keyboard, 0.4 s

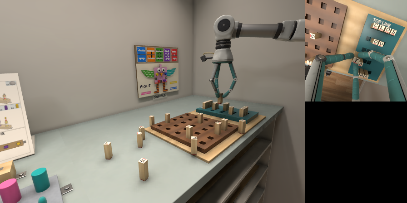R 307 138 662, 0 100 0, 89 0 46, 15, tips 0 -13 199, 12 5 200, -13 6 200. Base. Camera 258, -1 23 97, 100 5 0

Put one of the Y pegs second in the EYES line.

> d16 f5 w17 q6 x14 index 0 1 0
